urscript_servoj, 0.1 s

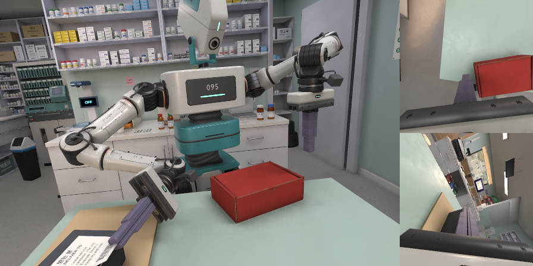R joints 54 52 -88 115 -23 -102 -137, 551 -371 961, 79 -60 -10, -21 -42 88, 0. L joints 121 38 -115 103 -68 81 60, 447 175 1014, 1 0 -100, 3 -100 0, 0. Torso joints 364. Base. Camera 938 -317 1242, -92 29 -24, 32 94 -9
servoj([0.9423, 0.9123, -1.5321, 2.0156, -0.3973, -1.7841, -2.3907]) # right
rq_move(254) # right
servoj([2.1151, 0.6604, -2.0050, 1.7997, -1.1790, 1.4061, 1.0480]) # left
rq_move(255) # left
set_torso([0.364])
set_base([0.000, 0.000, 0.0000])

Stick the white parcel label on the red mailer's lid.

servoj([0.9531, 0.9370, -1.5185, 2.0519, -0.3851, -1.7782, -2.3959]) # right
rq_move(255) # right
servoj([2.1157, 0.6610, -2.0049, 1.8010, -1.1791, 1.4061, 1.0486]) # left
rq_move(251) # left
set_base([0.000, 0.000, 0.0003])
